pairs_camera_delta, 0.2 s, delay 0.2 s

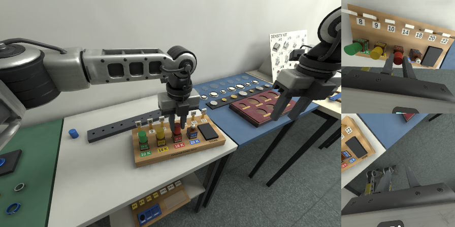R 308 5 373, 0 78 63, 100 -3 3, 40. L 22 40 455, 0 78 63, 96 -16 21, 24. Base. Camera 1240, 0 -78 -63

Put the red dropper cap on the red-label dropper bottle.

R: position x=+0 y=+0 z=+0 | L: position x=+0 y=+2 z=+1 rotation rx=+0.0 ry=+39.4 rz=+31.9 grip=-4 | base forward=+0 left=+0 turn_left=+0.0
